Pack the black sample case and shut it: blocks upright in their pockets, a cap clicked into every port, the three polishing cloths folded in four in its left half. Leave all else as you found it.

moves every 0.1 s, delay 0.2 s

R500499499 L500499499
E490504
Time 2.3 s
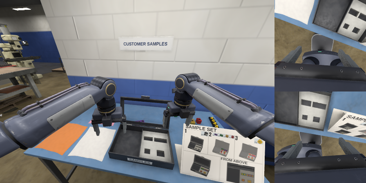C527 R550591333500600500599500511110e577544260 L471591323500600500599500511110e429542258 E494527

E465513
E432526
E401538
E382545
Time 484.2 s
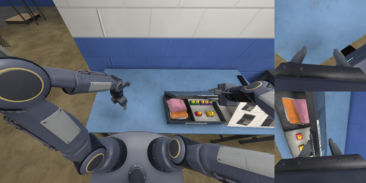C554 R613618325501585553501447585050e575534233 L473645325501600500570500429080e440532278 E500554

R499513486503500500503
R499514486503500500500
R499514487503500500500
R500515487503500500500e507506490
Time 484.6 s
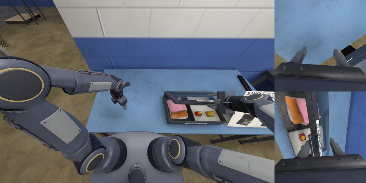C554 R612624319500582557501443582057e575535230 L473645325501600500570500429080e440532278 E500554

R500515488503500500503e511508487
R499515489503500500500e513510486
R499515490502500499500e513511486
R499515491502500500500e514512486
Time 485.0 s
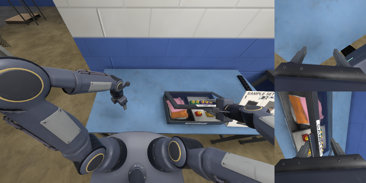C554 R612631314500579561501439579061e579538224 L473645325501600500570500429080e440532278 E500554

R499515491502500500500e515513486
R499516492502500500500e516514485
R499516492502500500503e516516485
R500516493502500500500e515517486
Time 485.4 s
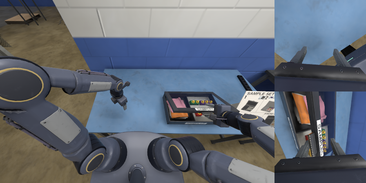C554 R612639310501577564501436577061e586544218 L473645325501600500570500429080e440532278 E500554

R500515493502500500500e514516487
R499515494e514516488
R499514495501500500500
R499513496501500500500
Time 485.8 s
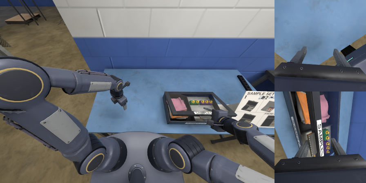C554 R612646307500575566501434575064e593552212 L473645325501600500570500429080e440532278 E500554

R500512497501500499500
R500512497
R499512497501500500500
R499511498e509513494
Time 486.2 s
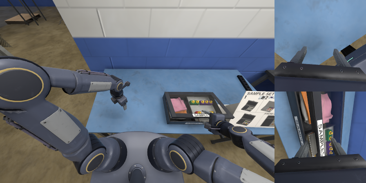C554 R612652306501574568500432574064e597557210 L473645325501600500570500429080e440532278 E500554

R499510498e509511496 Le504499499
R499509499
R499508499
R499507499501500500500
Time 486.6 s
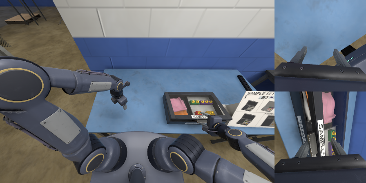C554 R612657305500573568500432573064e601561208 L473645325501600500570500429080e441532278 E500554

R499506499
R499506499
R499506500
R499505500
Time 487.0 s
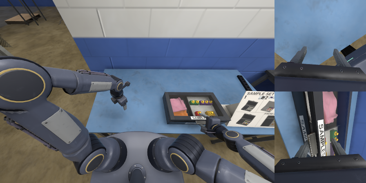C554 R612660304500573569501431572064e604564208 L473645325501600500570500429080e441532278 E500554

R499504500
R499503500501500500500
R499503500501500500503
R499503500
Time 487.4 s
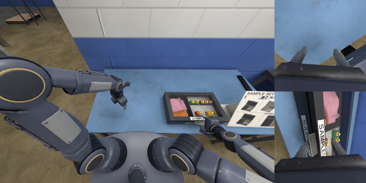C554 R612663304500573569501431573064e606566208 L473645325500600500570500429080e441532278 E500554

R499503500
R499503500
R499502499
R499501499
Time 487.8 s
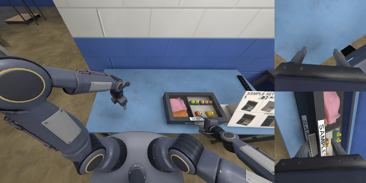C554 R612665304500572569501431572067e607568208 L473645325501600500570500429080e441532278 E500554

hold
hold
hold
R499499498
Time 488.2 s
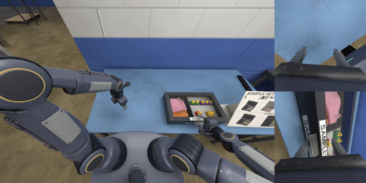C554 R612665304500572569501431572067e607568208 L473645325500600500570500429080e441532278 E500554

R499499496
R499500494
R499500494
R500500494
R499500494
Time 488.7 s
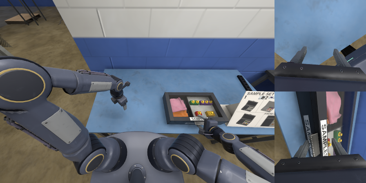C554 R612665303500572569501431572067e606569206 L473645325500600500570500429080e441532278 E500554

R499500494
R499500494
R499501496
R500502498
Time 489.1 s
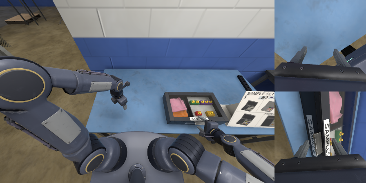C554 R612666300500572569501431572067e604570203 L473645325500600500570500429080e441532278 E500554

R500503500e502506497
R499503500
R499502499
R499502499
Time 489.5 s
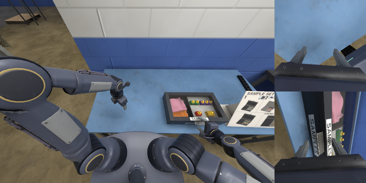C554 R612667300500572569501431572067e605572202 L473645325500600500570500429080e441532278 E500554

R499503500
R499503500
R499504500
R499505500499500500497
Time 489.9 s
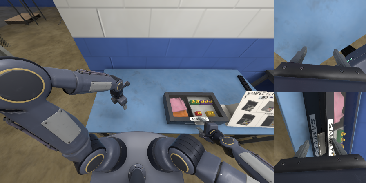C554 R612668300501572570501430572068e605573202 L473645325501600500570500429080e441532278 E500554

R499507500
R499500500499500500500
hold
hold
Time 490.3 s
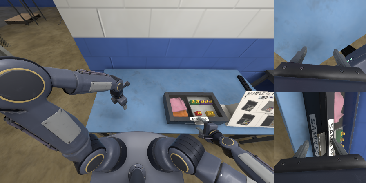C554 R613668300501570572500428570069e605575200 L473645325501600500570500429080e442532278 E500554

hold
hold
hold
R499500499498500500500
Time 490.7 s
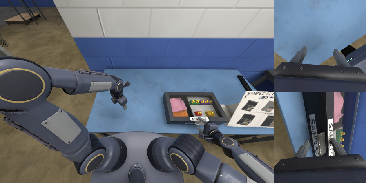C554 R612668300501571571501429571066e605574201 L473645325501600500570500429080e441532278 E500554

R499498498
R499495496498500500500
R498492494498500500515
R498489492498499500500
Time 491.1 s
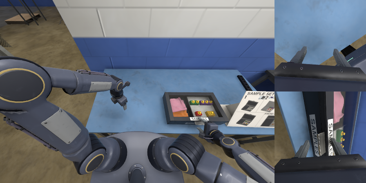C554 R612667299501572569501431572065e603572201 L473645325500600500570500429080e441532278 E500554

R499486491497500500500
R500482491496501500500
R498480493495502501500
R497478496493503503500
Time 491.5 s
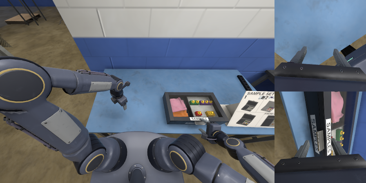C554 R612661295501575566501434575076e596565200 L473645325500600500570500429080e441532278 E500554

R497476498492504503500
R497473501491505504500
R495471503490507505500
R494470505490508505500
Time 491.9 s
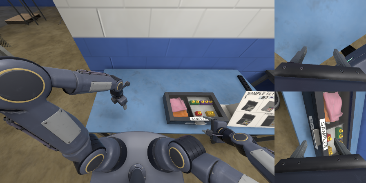C554 R611651294501583556509444582080e587552207 L473645325500600500570500429080e441532278 E500554

R493470506490508504500
R492470507490509504500
R490469508489510504500
R489468509489510505500
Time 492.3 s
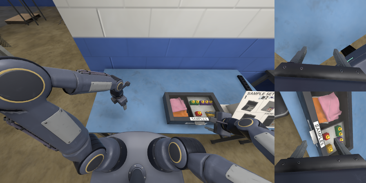C554 R608638297502591542523459588080e575540216 L473645325500600500570500429080e441532278 E500554

R490468509490510504500
R491473508491508503500
R492477507492507503500
R494483505494505502500
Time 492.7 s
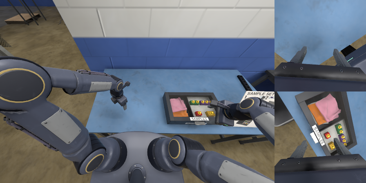C554 R604625301501596527537475589080e571537221 L473645325500600500570500429080e441532278 E500554

R496490503497503501500
R498495501
R499497499500500501500
hold
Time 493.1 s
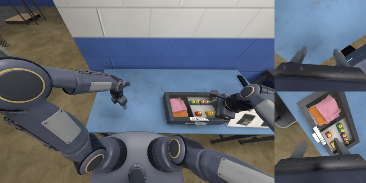C554 R602620302501598521543481588080e572536223 L473645324501600500570500429080e441532278 E500554

R499500499500500500500
hold
hold
R500499499
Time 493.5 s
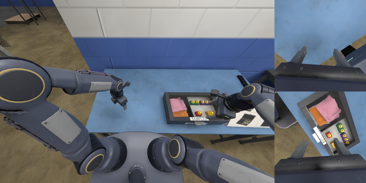C554 R602620302500598521543481588080e572536223 L473645325501600500570500429080e441532278 E500554

hold
hold
hold
hold
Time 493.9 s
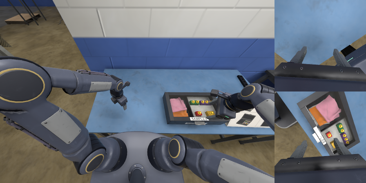C554 R602620302500598521543481588080e572536223 L473645325501600500570500429080e441532278 E500554

hold
hold
hold
hold
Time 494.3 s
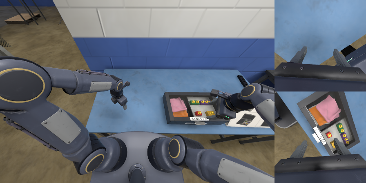C554 R602620302500598521543481588080e572536223 L473645325501600500570500429080e441532278 E500554

done
